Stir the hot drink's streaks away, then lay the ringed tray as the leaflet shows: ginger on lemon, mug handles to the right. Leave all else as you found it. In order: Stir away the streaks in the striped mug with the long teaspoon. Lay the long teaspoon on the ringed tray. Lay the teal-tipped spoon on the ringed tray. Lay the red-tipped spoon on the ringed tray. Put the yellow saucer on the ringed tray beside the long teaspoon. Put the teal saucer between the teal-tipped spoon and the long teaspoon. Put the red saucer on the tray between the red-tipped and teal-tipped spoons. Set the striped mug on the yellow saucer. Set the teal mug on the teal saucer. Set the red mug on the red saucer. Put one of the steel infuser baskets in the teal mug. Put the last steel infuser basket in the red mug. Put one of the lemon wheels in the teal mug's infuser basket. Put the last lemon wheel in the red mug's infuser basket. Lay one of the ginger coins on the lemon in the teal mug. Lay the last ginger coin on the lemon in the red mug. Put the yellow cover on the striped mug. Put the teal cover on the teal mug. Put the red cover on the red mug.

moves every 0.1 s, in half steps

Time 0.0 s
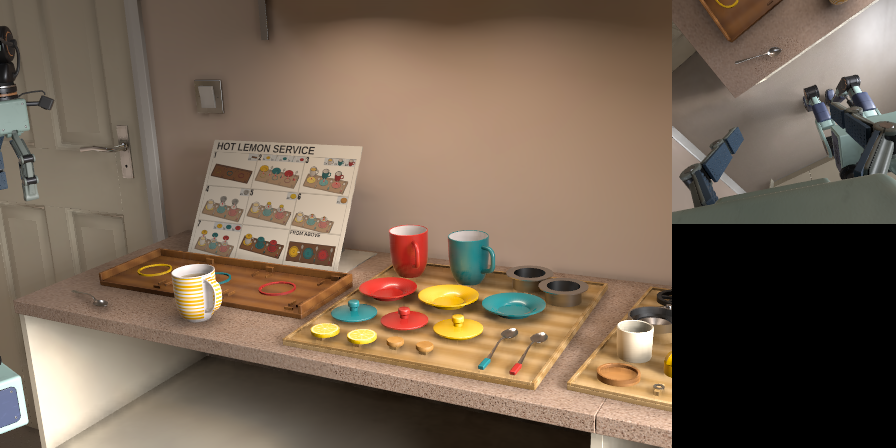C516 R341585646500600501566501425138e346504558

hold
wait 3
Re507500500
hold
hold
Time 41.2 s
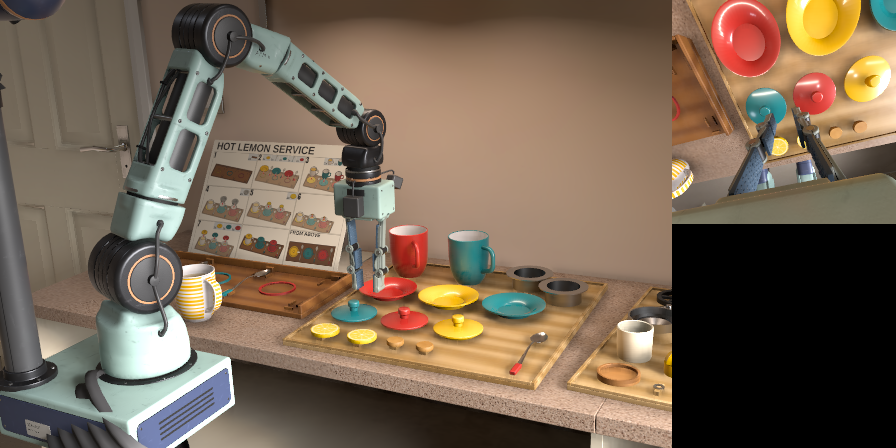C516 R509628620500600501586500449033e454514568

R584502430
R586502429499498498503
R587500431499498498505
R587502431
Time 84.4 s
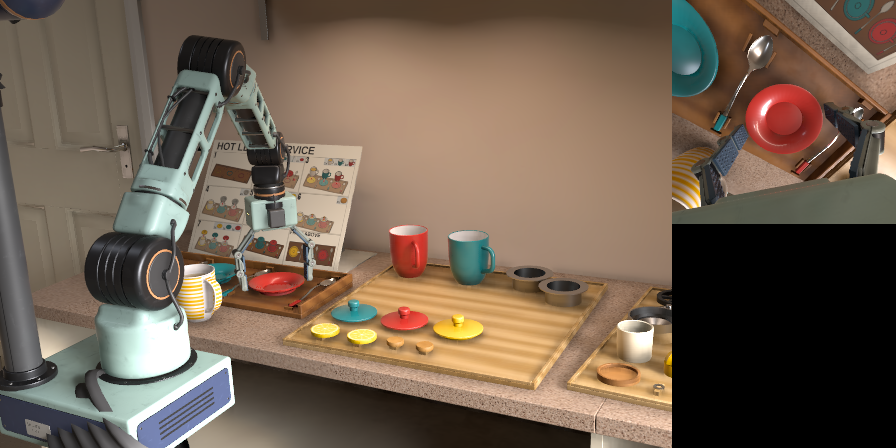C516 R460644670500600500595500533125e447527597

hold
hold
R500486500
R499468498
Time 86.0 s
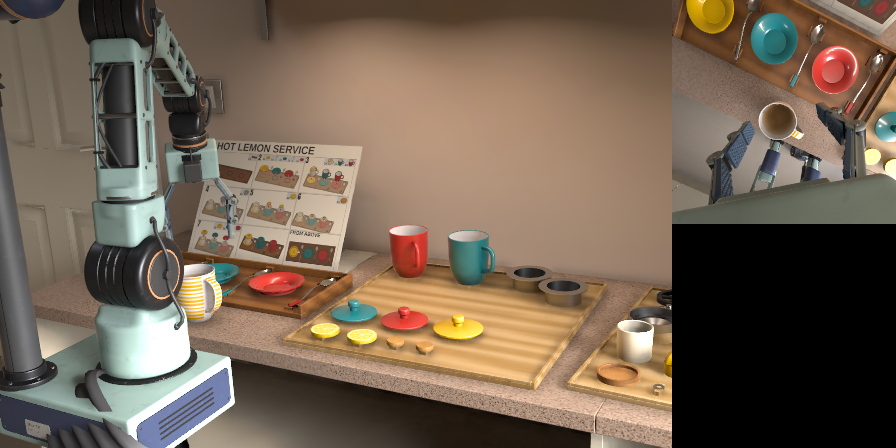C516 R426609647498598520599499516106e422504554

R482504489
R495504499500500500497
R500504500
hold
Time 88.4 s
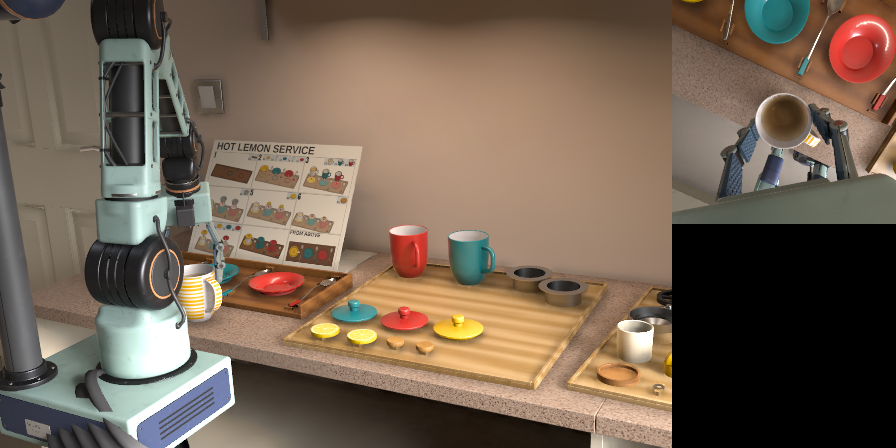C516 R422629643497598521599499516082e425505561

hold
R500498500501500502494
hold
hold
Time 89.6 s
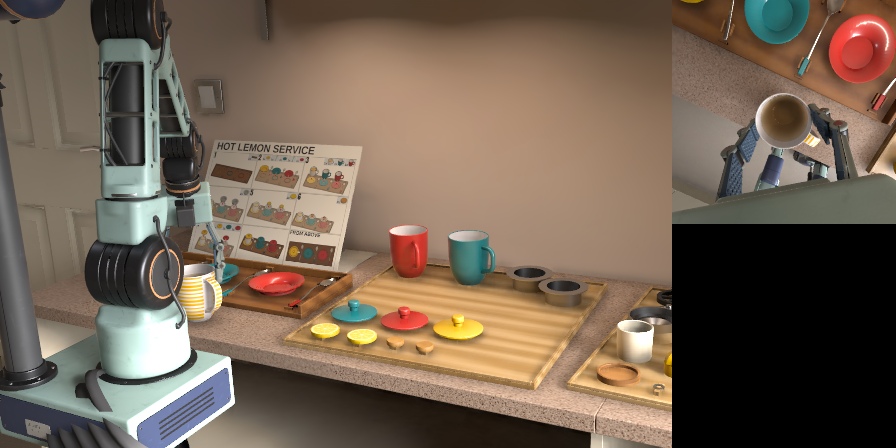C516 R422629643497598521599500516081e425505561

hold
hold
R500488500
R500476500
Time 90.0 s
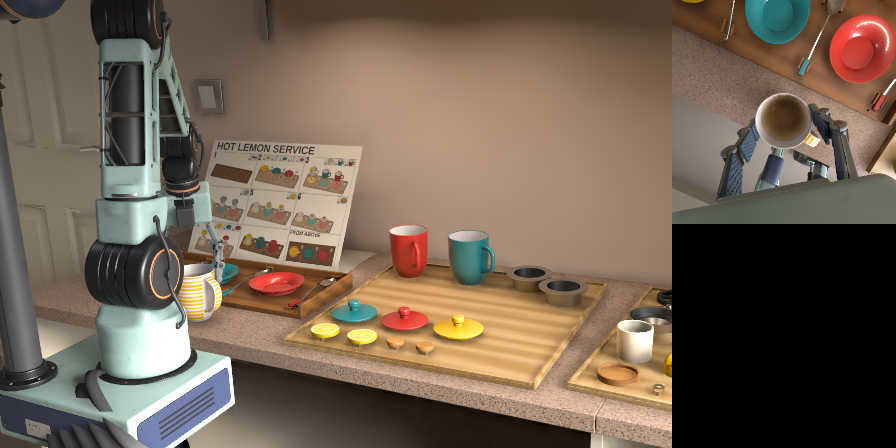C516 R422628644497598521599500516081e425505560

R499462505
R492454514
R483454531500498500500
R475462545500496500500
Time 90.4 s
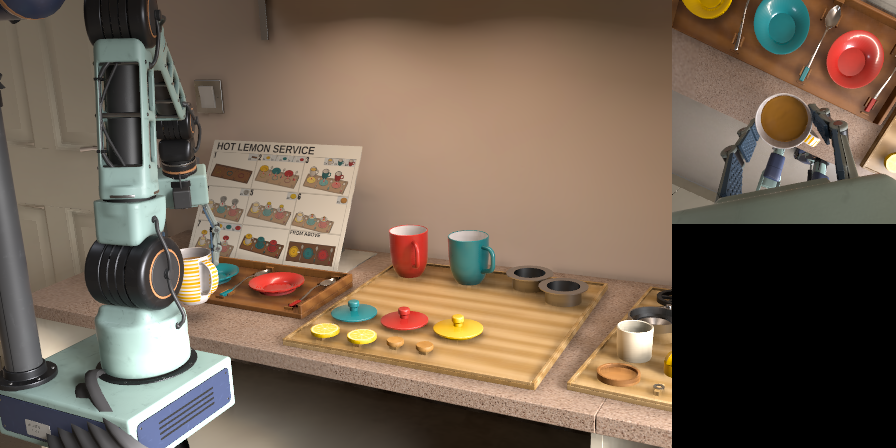C516 R420619647497598520599500516081e424505558

R470476557500496500500
R465484567503494501500
R464492569503494501500
R463494568
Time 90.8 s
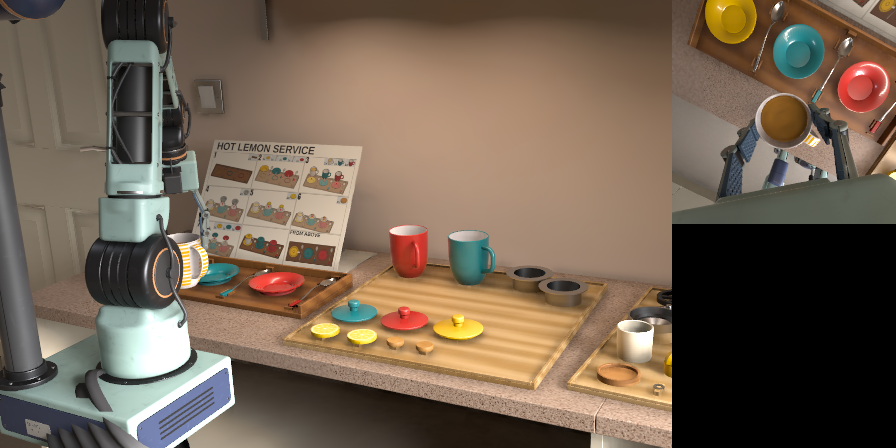C516 R414616660496598520598500520081e426507569

R464494569500496500500
R465494567500494500500
R465494567503494501500
R463494568503494501500
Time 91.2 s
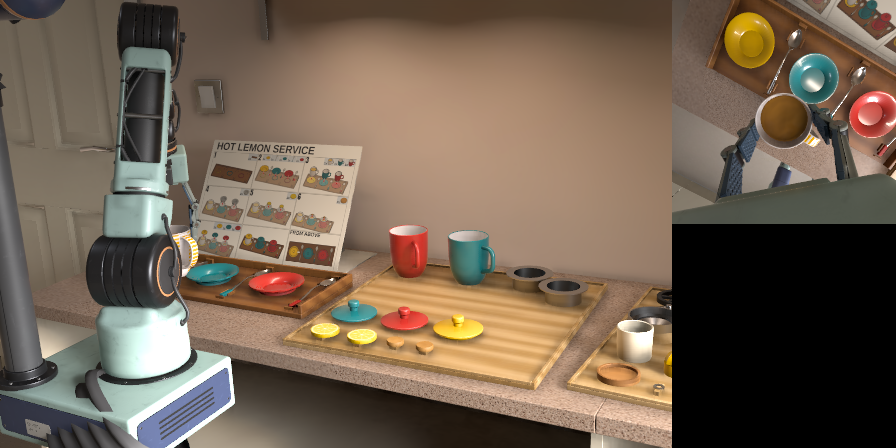C516 R406616676496598519597500523081e427513583

R463494568
R464494569503496501500
R465494567503494501500
R465492567503494501500
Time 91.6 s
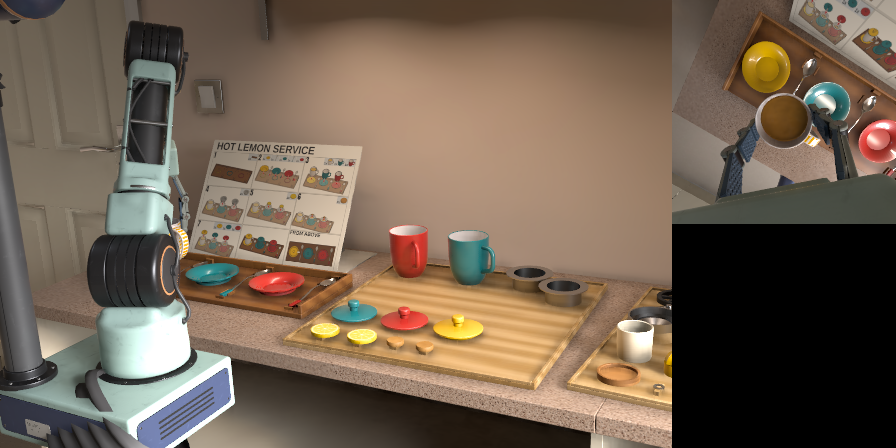C516 R398615691495598519596500527081e425521596

R463492568501496502500
R463492568501496502500
R467494563503494501500
R470494557
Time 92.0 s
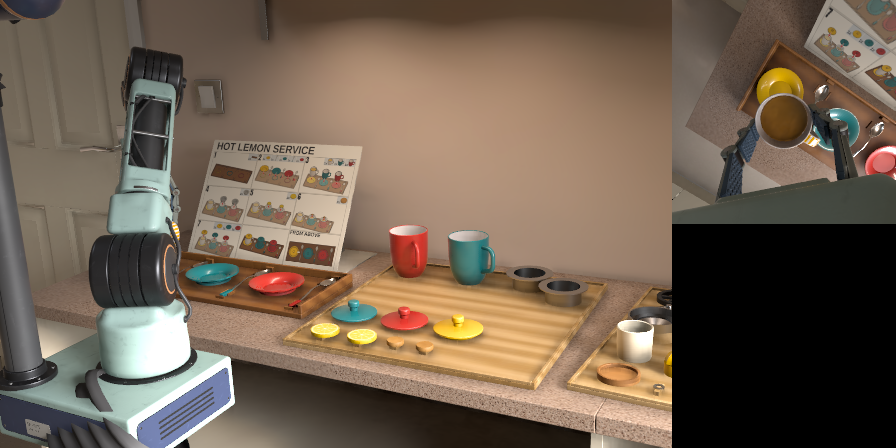C516 R391615705494598519595500531081e420532609

R475492545503498501500
R482494533503498501500
R492494518
R498494508
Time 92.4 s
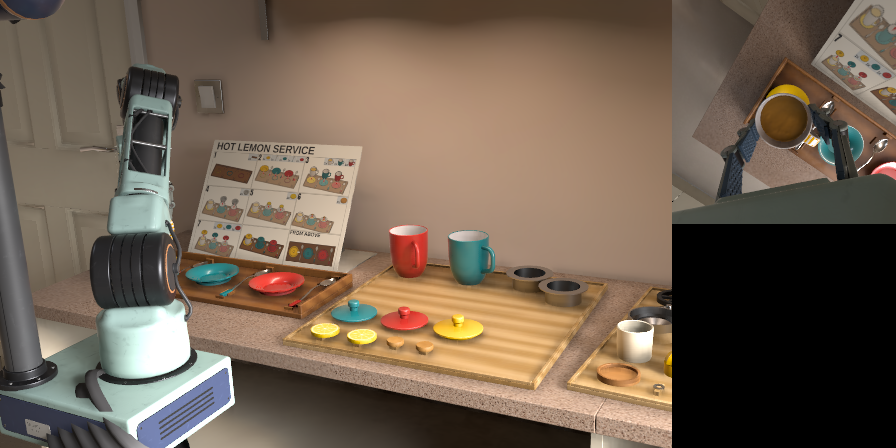C516 R387614713493598519595500532081e417540615

R499494503
hold
hold
hold
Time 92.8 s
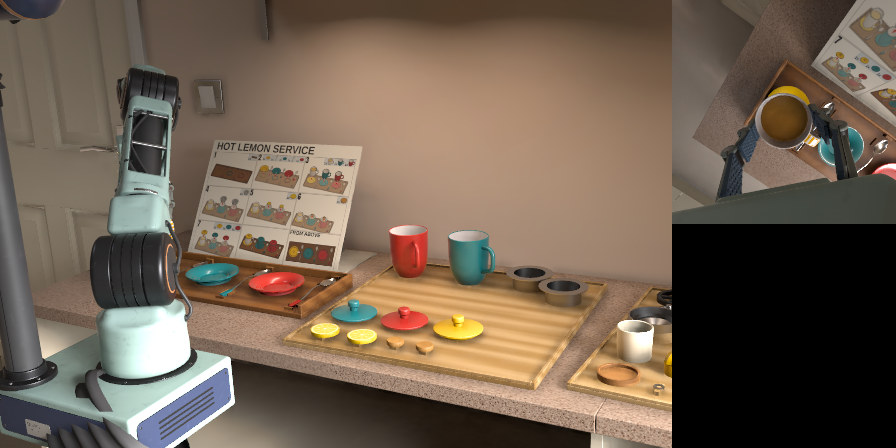C516 R387614713493598520595500532081e416540615

R500502500500498500500
R499512503
R501522506500496500500
R500528504
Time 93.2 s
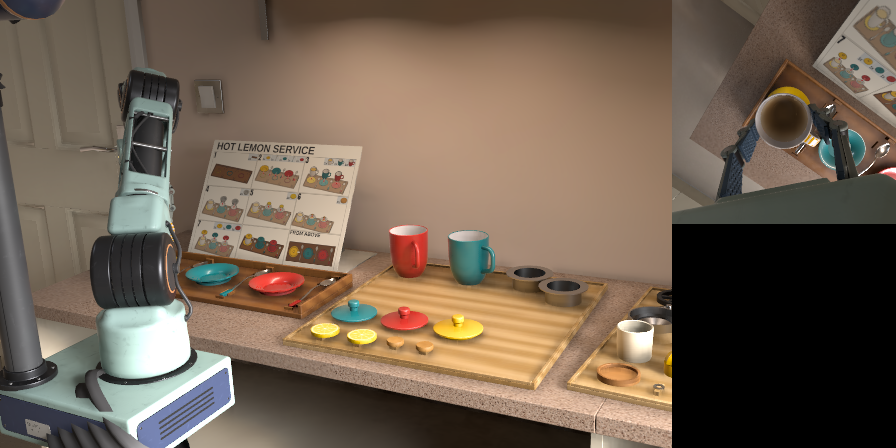C516 R386617714493598520594500534081e417542616

R501530502500498500500
R500526500
R502518499
R500514500
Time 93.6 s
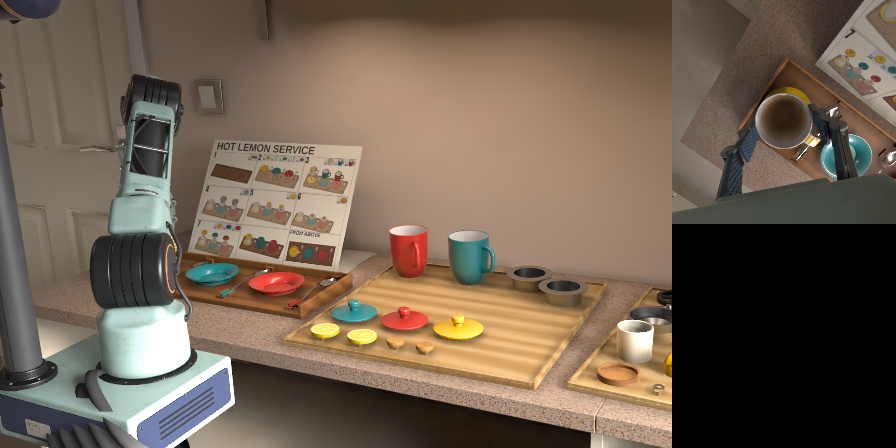C516 R387624714493598519594500535081e417543618

R499506498
hold
hold
hold
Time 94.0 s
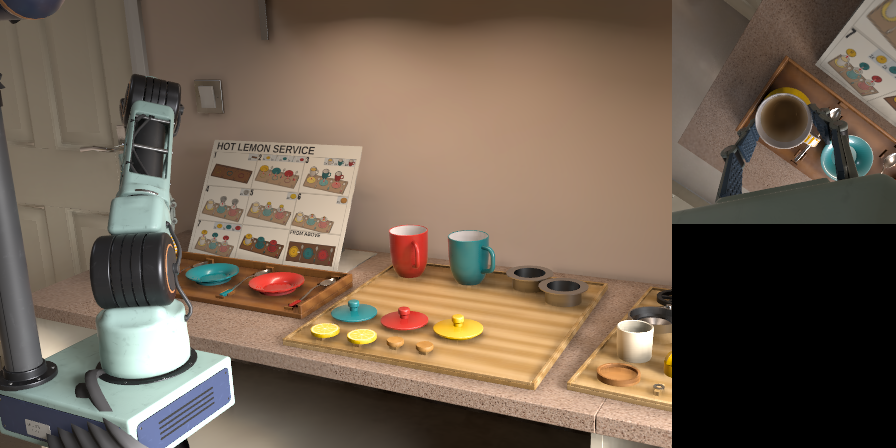C516 R386624715493598520594500535081e417543617

R500496500500500500500
hold
hold
hold
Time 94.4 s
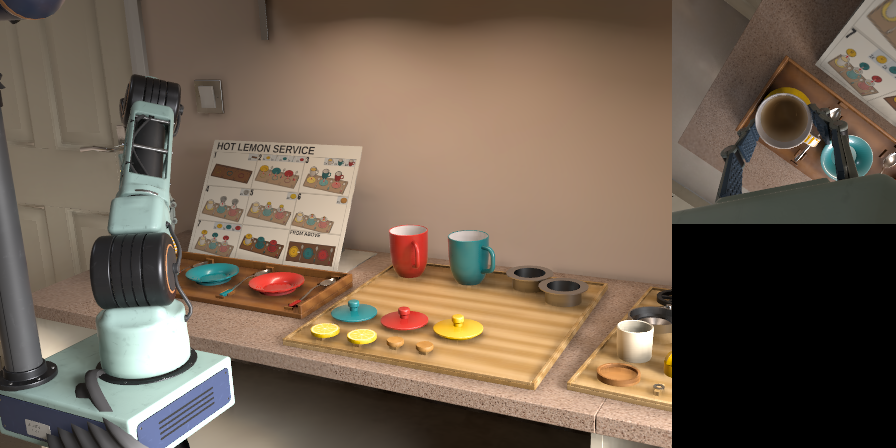C516 R386624715493598520594499535081e417543617

R500500500500500500518
hold
hold
hold
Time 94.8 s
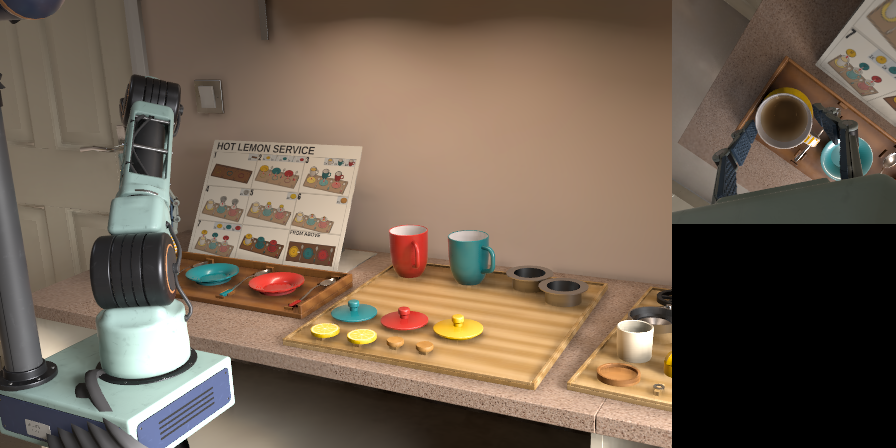C516 R386624715493598520594499535100e417543618

hold
hold
hold
hold
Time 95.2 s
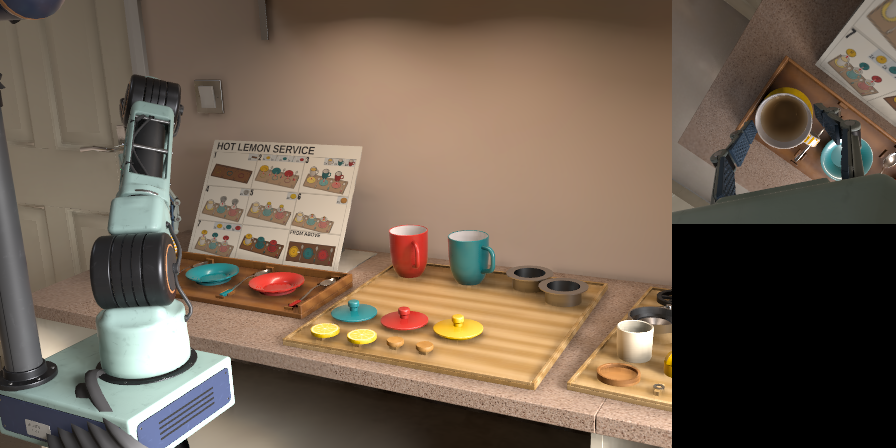C516 R386624715493598520594499535100e417543618

hold
hold
R500502500
hold
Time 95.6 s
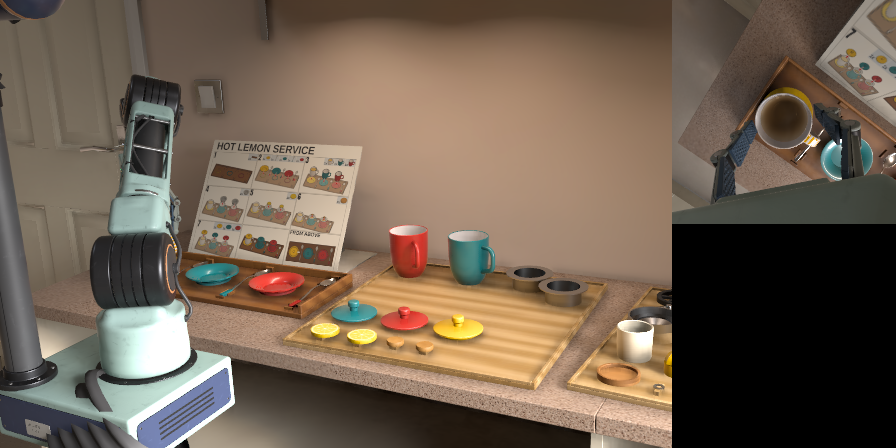C516 R386624715493598520594499535100e417543618

R502502499498500501500
hold
R500500500
R498498501
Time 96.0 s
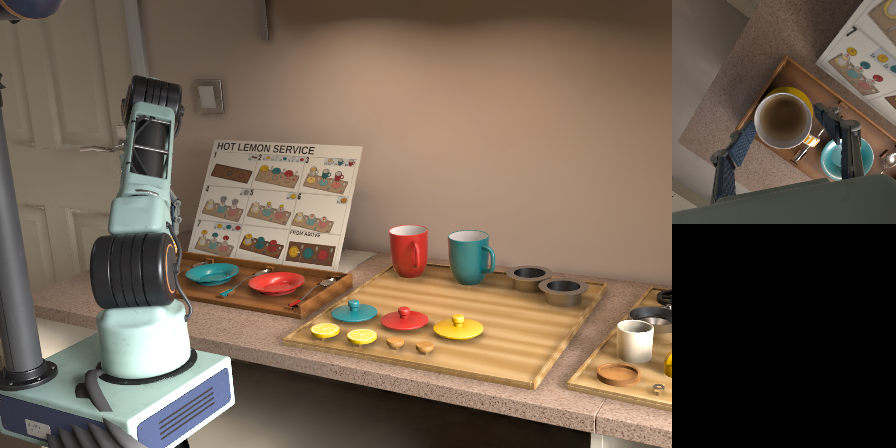C516 R387625714493598519594500535100e417544618

R500488500
R502474499
R518452494503502501500
R538438490
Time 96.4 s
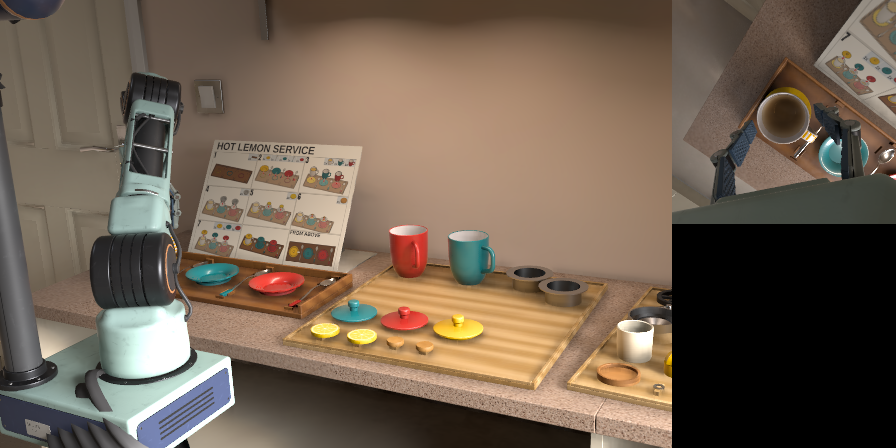C516 R388619714493598520594500534100e418541616

R569446483503504501500
R591468477504506502500
R605484474504506502500
R605492474505506501500
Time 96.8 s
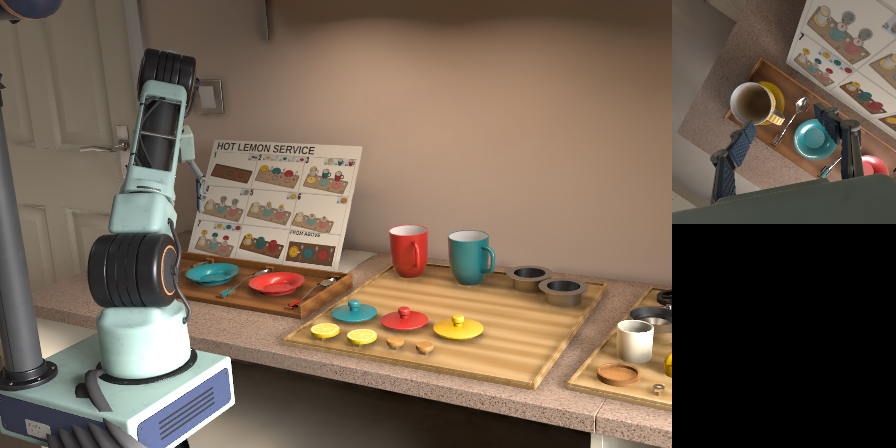C516 R406611709492597523595500531100e428531607

R605496474505506501500
R607496473504506502500
R605496474503506501500
R607498473504506500500
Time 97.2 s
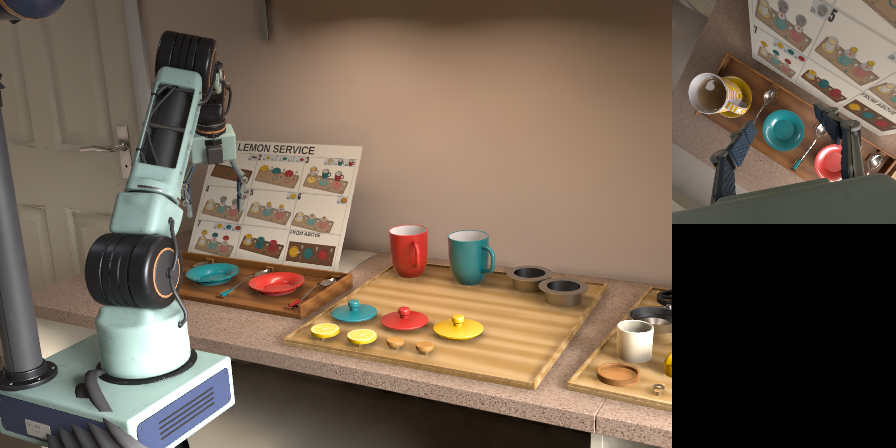C516 R430610703492596527596500526100e438524598

R604496472505506501500
R607496473505506501500
R608496475504506500500
R607496473504508500500
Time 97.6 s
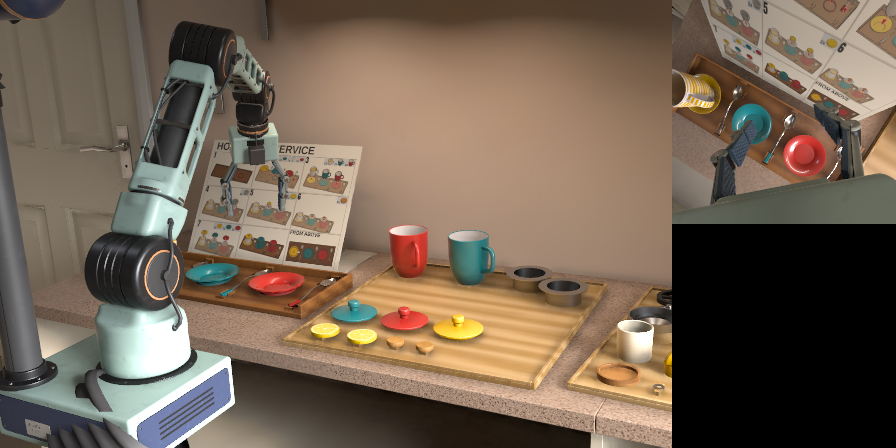C516 R453609697493594532598500522100e446521590

R605498474505508501500
R607498473505506501500
R605496474505506501500
R608496475504506500500
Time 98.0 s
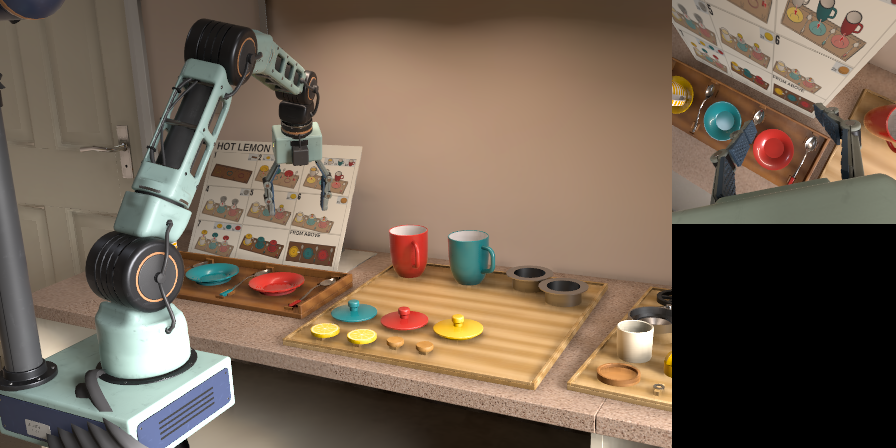C516 R476608690494593536599500517100e454521584

R606496476504506500500
R605498474504506500500
R607496473505506501500
R608498472505506501503
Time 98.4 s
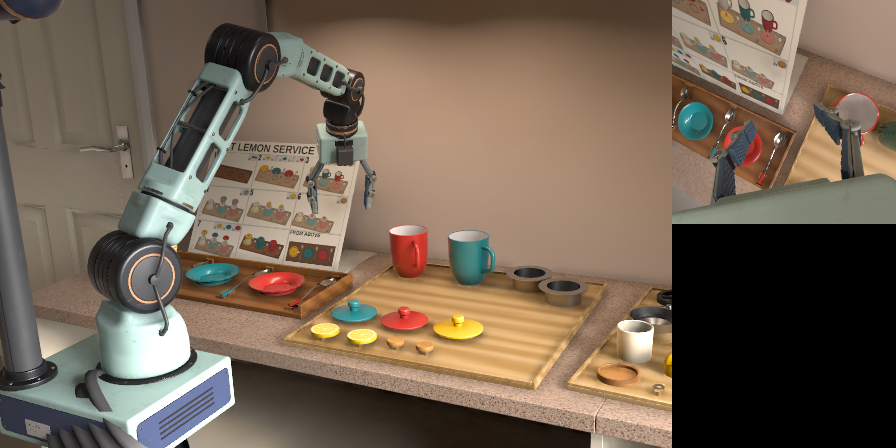C516 R499608684494592540599500513100e463524581

R609496474505508501500
R605496474506508499500
R608496475506506499500
R606498476504506500500
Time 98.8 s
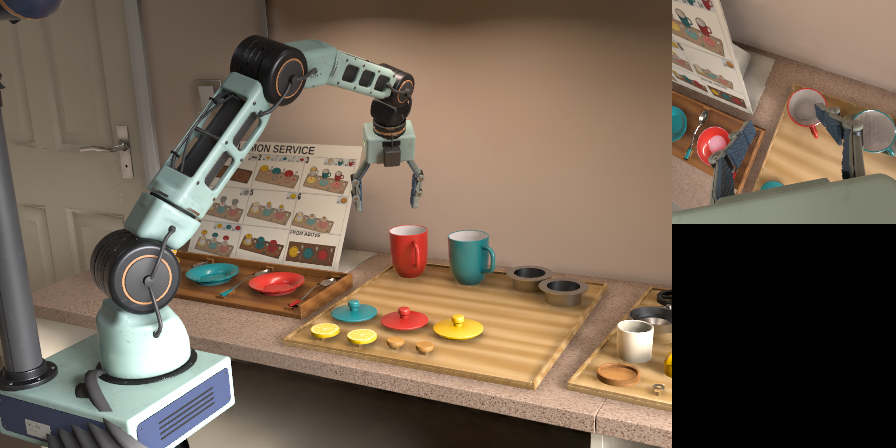C516 R523607678496590544600500508103e473529578

R605498474504506500500
R607496473506508499500
R607496473507508500500
R603498475507506500500
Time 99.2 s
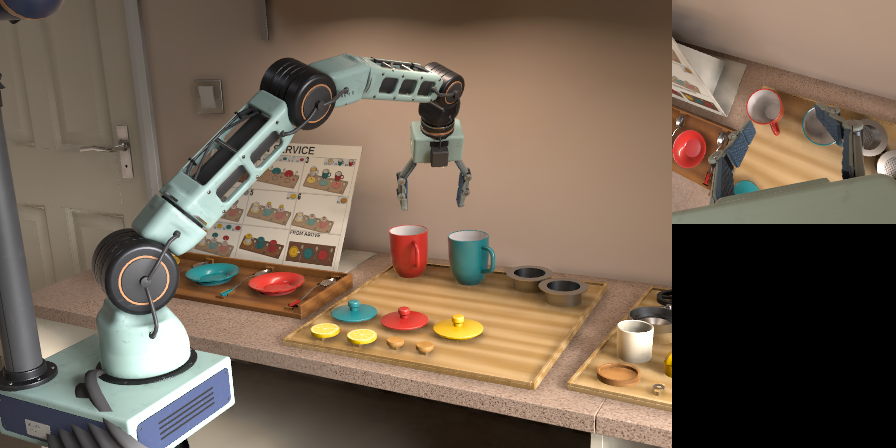C516 R546606672498588548600500503103e484539578

R584506481504504500500
R559512486503504498500
R532512495
R511506498
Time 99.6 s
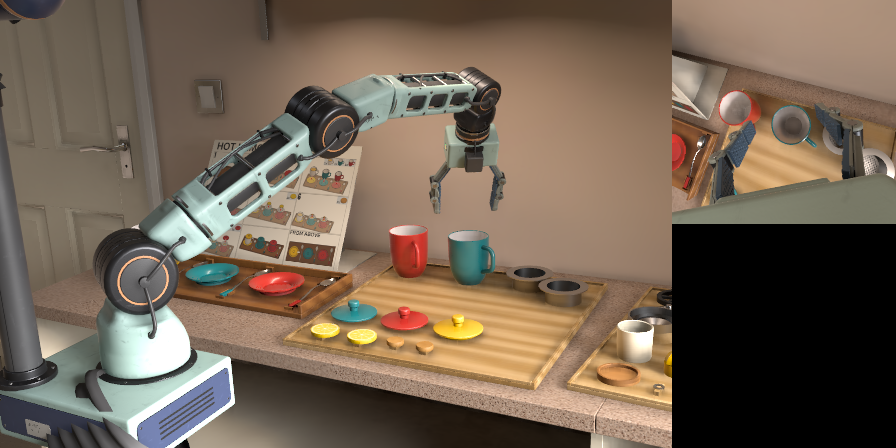C516 R559608668499587550600500501103e490550579

hold
R498500501
hold
hold
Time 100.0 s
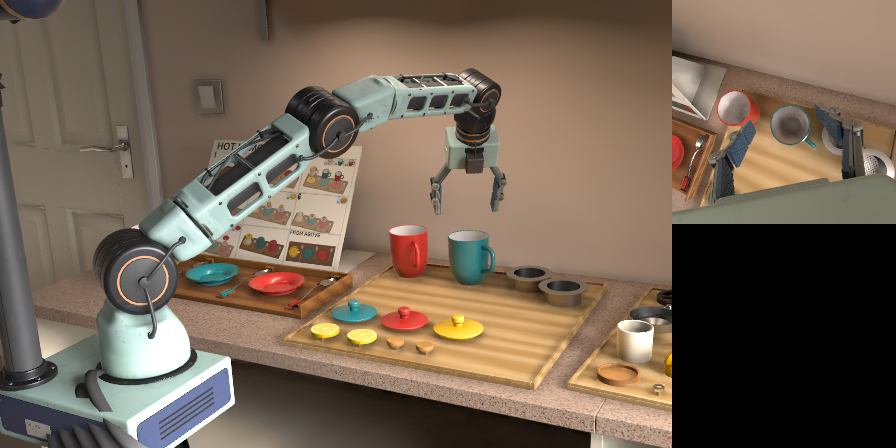C516 R559608668500587550600500501103e490549579

hold
R502512499
R502528496
R504548495
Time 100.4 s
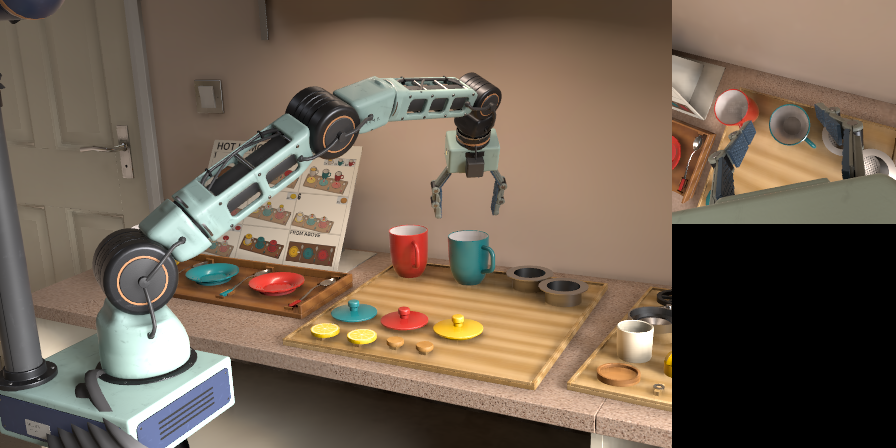C516 R560611668500587550600500501103e491550579

R503558494
R502558496
R502550499
R500538500
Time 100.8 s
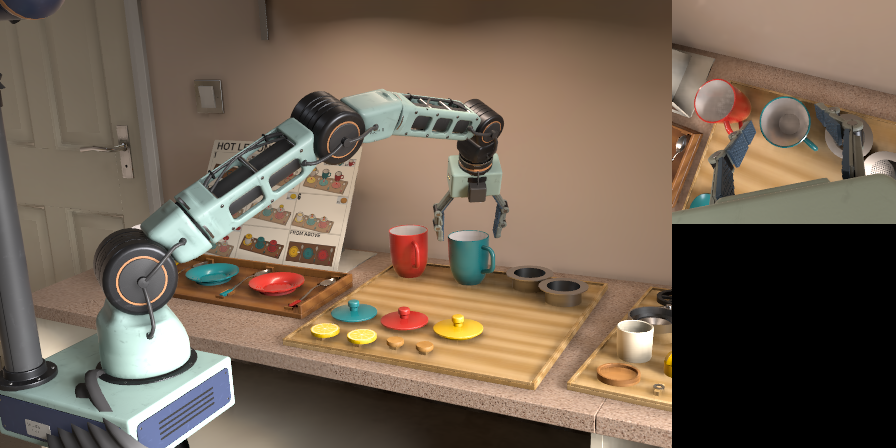C516 R560623667500587550600500501103e493552577

R500524500
R499512498
hold
hold
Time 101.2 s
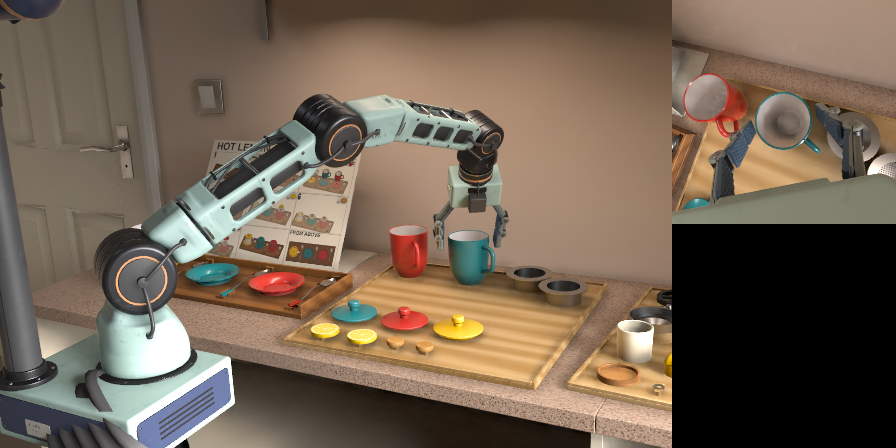C516 R560627667500587550600500501103e493552577

R500498500500500500475
hold
hold
hold
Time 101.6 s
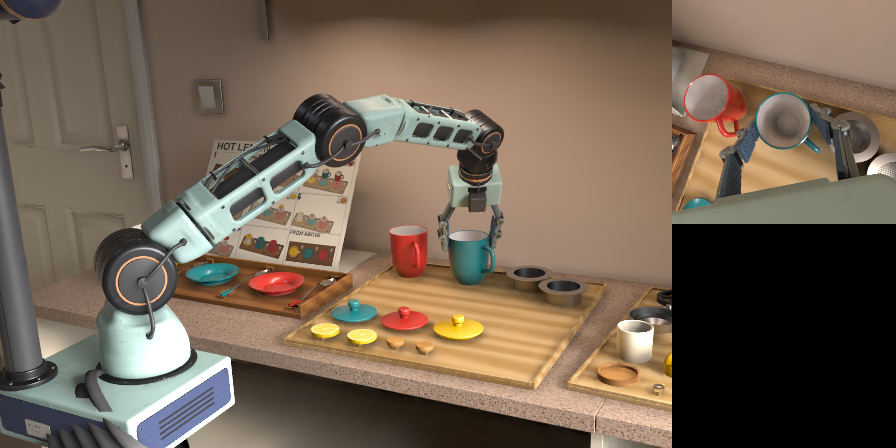C516 R560626667500587550600500501082e493552577

hold
hold
R500500500500500500494
hold
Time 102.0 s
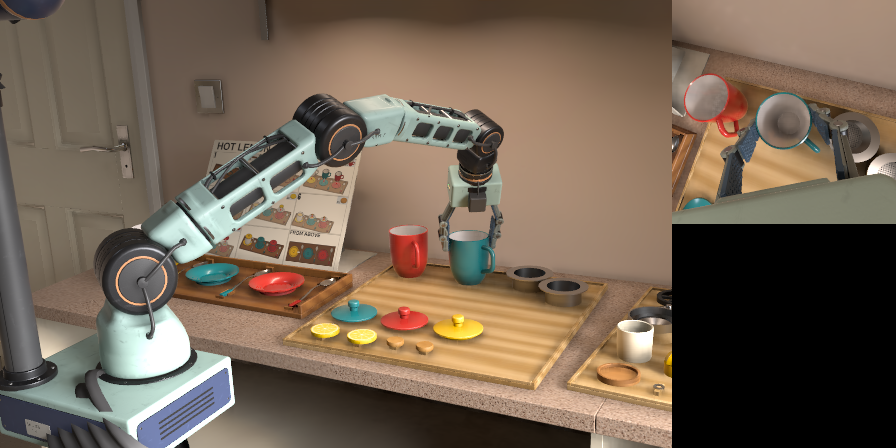C516 R560626667500587550600500501082e493552577

hold
hold
hold
R500484500
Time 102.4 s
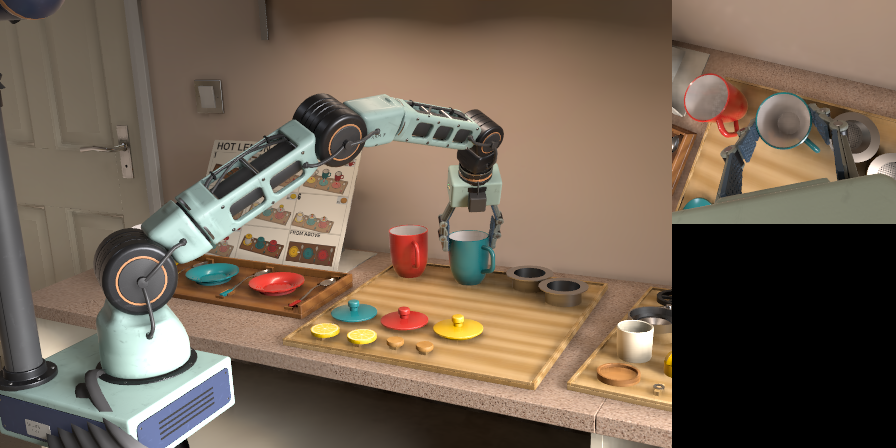C516 R560626667500587550600500501082e493552577

R500462500
R497428502
R488406503
R466402506500498500500
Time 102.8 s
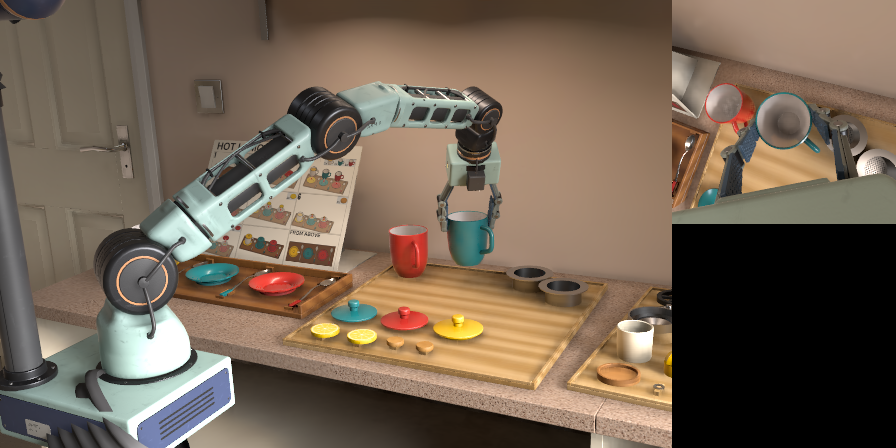C516 R559613667500587550600500501082e491549578

R443408510500494500500
R422430513500492500500e464440482
R405450516500490500500
R396470516500490500500
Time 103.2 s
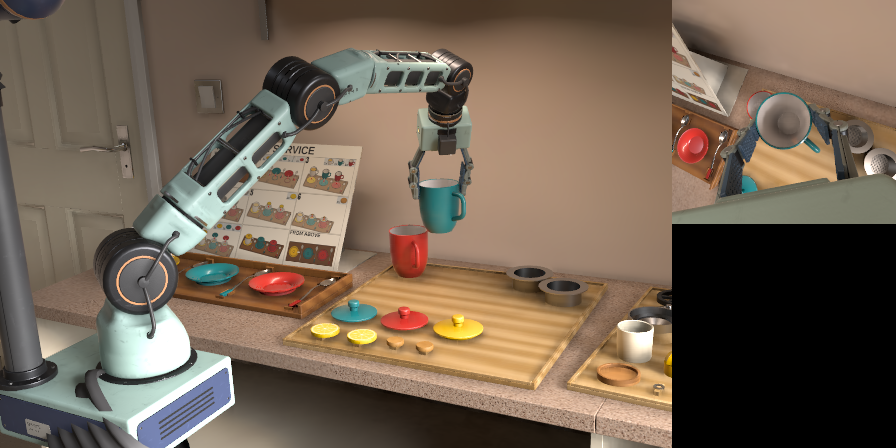C516 R543598670498587550600499506082e482535574

R388484519501490502500
R390496518499490503500
R392504517498488501500
R390510518500488500500
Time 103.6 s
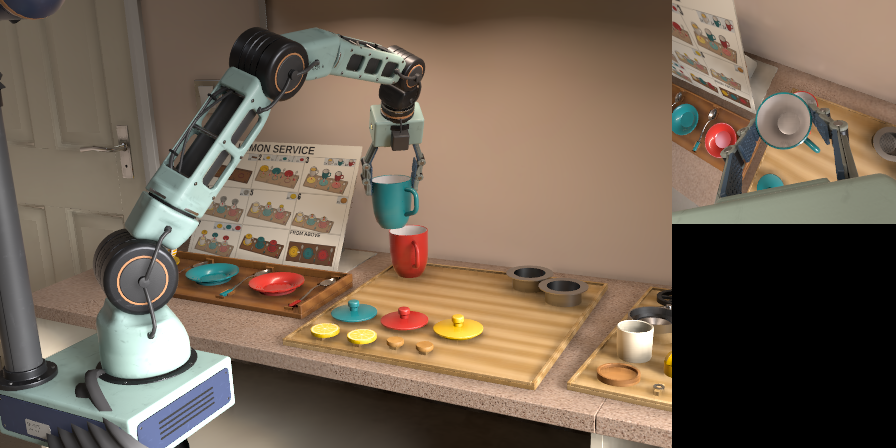C516 R519597675494587550599500513082e471524571

R388512519500490500500
R388512519498490501500
R393514518498490501500
R390514518501488502500
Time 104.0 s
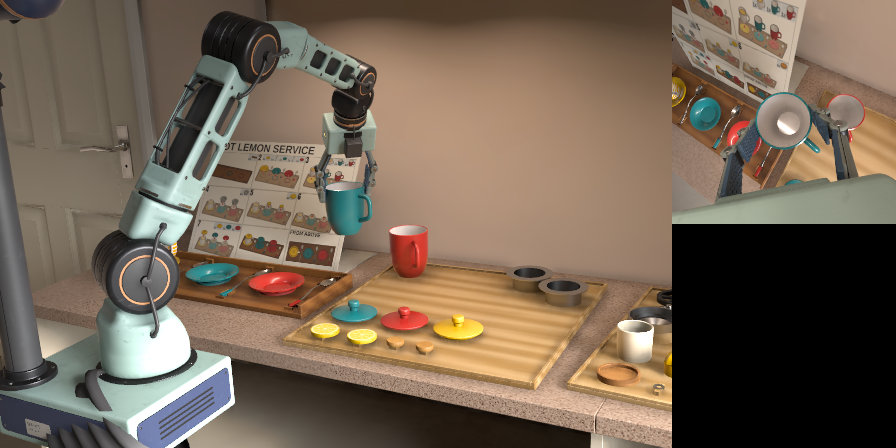C516 R495600679490587549598499521082e462518570

R390514518501488502500
R394514517500490500500
R393514518498490501500
R389514516498490501500
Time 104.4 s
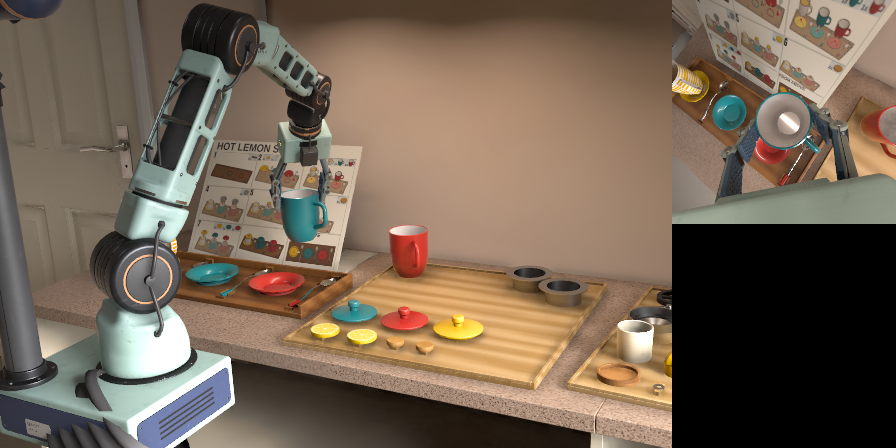C516 R471603684486587548596500528082e455515571

R390514518500490500500
R390514518500488500500
R393514518500488500500
R394514517500490500500
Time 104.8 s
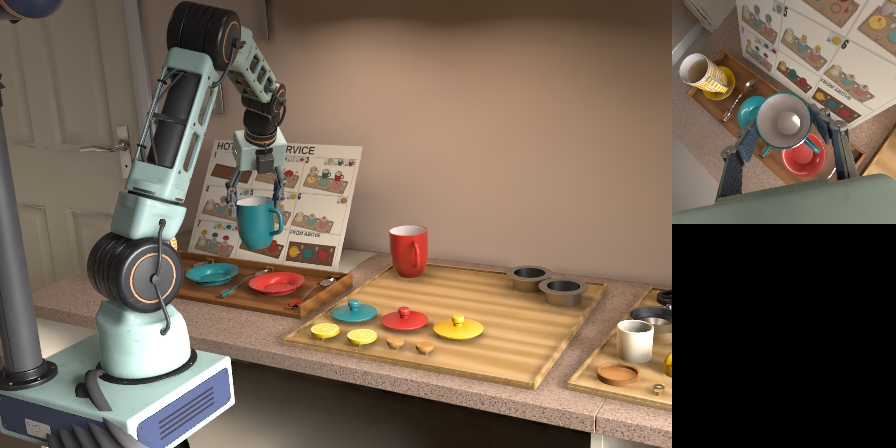C516 R447607688482587546593500536082e448514575

R399516517501490502500
R421526511
R453534506500496500500
R481524504
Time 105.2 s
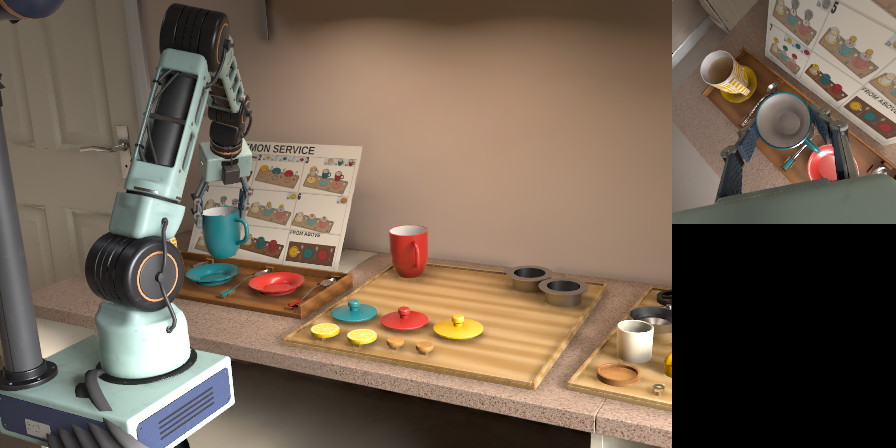C516 R430613691480587546591500541082e445515580

R496510500
R502500499
hold
hold
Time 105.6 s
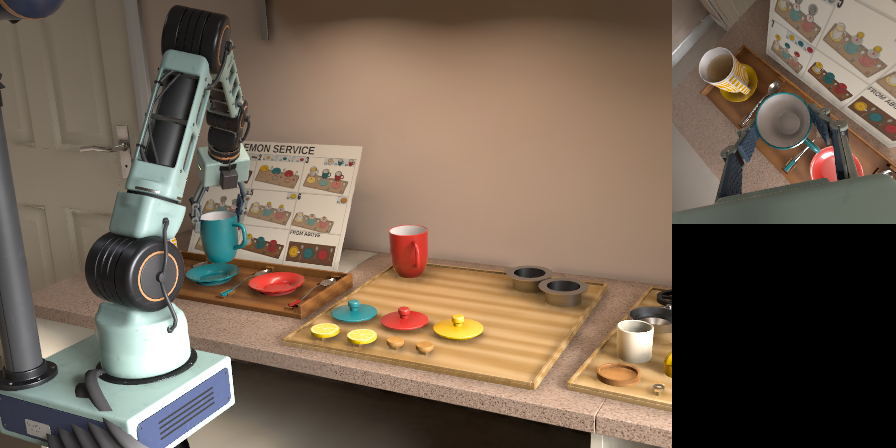C516 R430614691480587545591500541082e445515581

R492506498
R483514498
R476524498
R476532498
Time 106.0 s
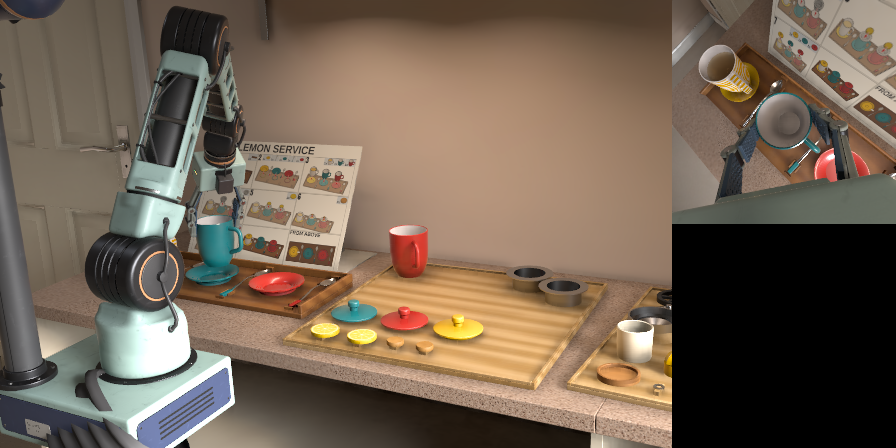C516 R427617691480587546591500541082e444516582

R482534497
R493528500
R500522500
R502518499
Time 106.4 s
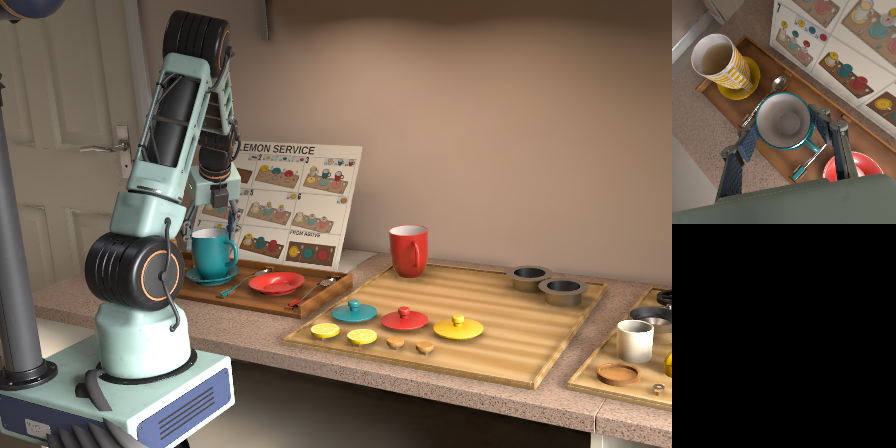C516 R424624691480587545591500541082e444517585

hold
hold
R501508497
hold
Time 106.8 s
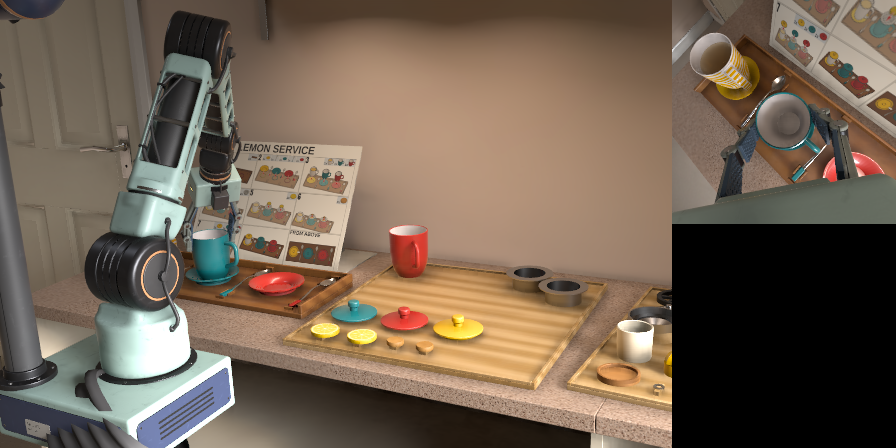C516 R424624691480586546591500541082e445518585

hold
R500500500500500500500
hold
hold
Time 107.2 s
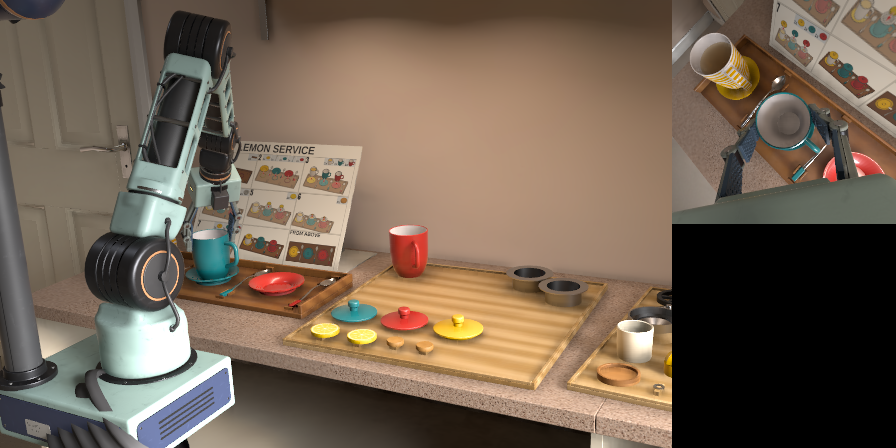C516 R424624691480586546591500541082e445518585

hold
R500498500
hold
hold
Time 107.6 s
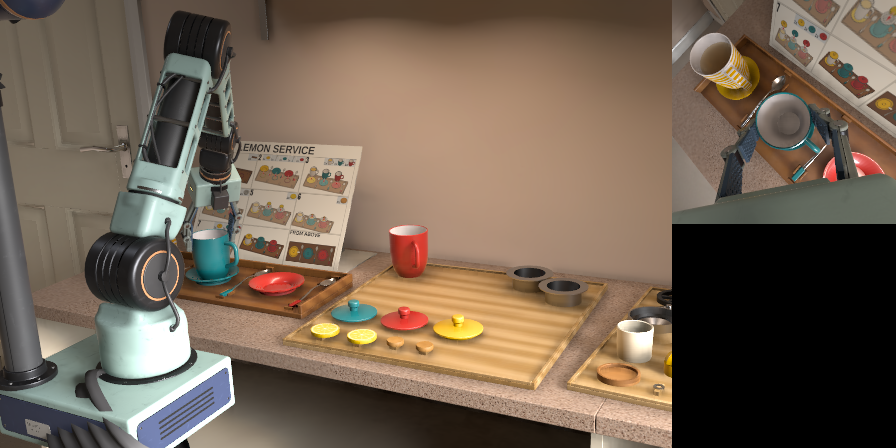C516 R424624691480586546591500541082e445517585

hold
R500500500500500500517
hold
hold
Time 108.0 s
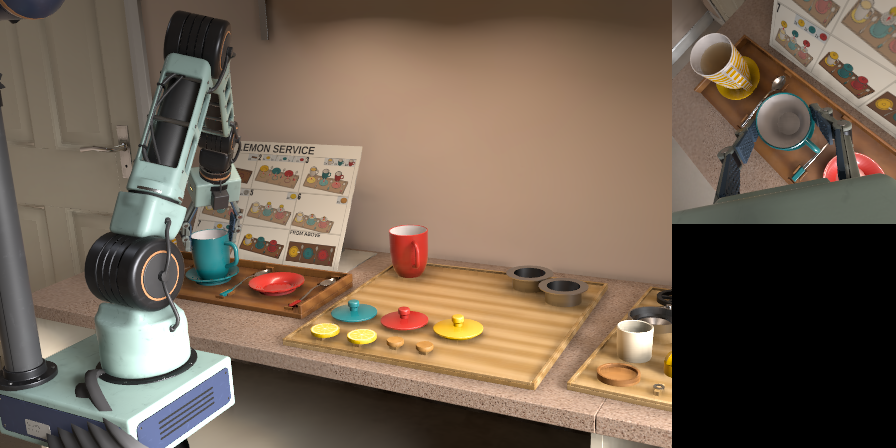C516 R424624691480586546591500541093e445517585

hold
hold
hold
R502488499
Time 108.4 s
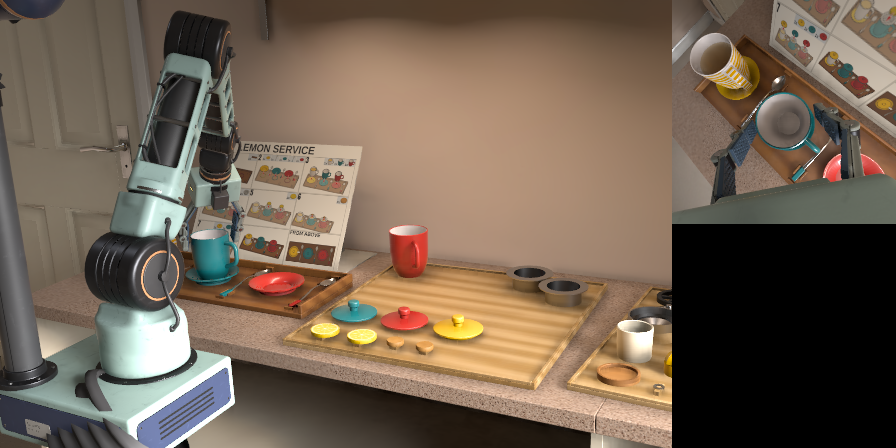C516 R424624691480586546591500541099e445517585

R503472498
R522450499497504499500
R545440497497508499500
R576448495496514500500
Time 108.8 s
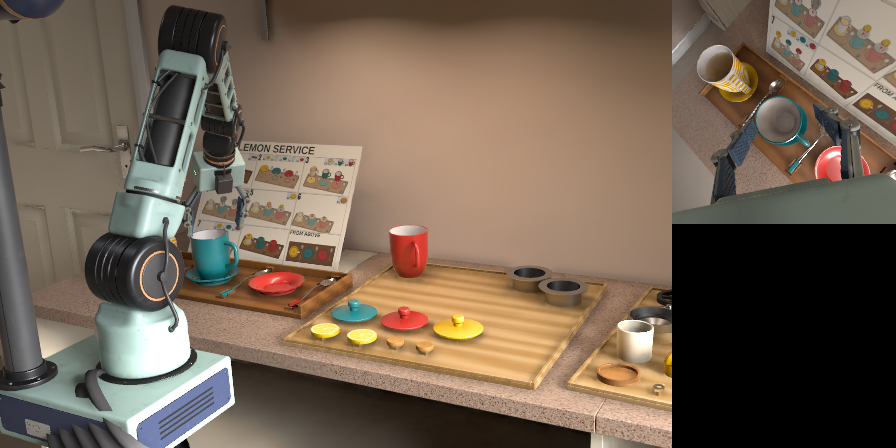C516 R429615691481587546592500538099e443515580

R598470494495518499500
R609486497494520497500
R609492497494520497500
R610494494495522499500
